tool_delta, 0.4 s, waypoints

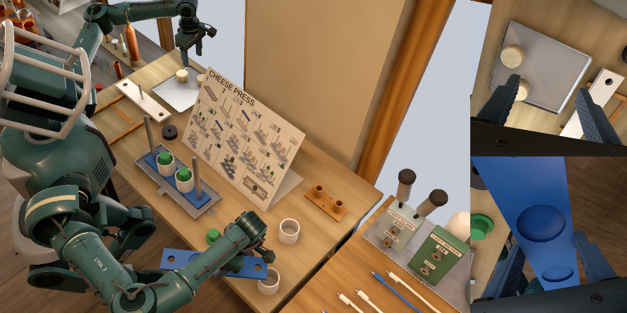R -38 1070 492, -35 94 2, -9 -1 -100, 58. L -153 1009 1253, 0 100 0, -58 0 -82, 64. Base. Camera 1213, 0 78 62, 100 0 0

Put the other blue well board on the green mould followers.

R469467493503500509490 L500500500 B500500500
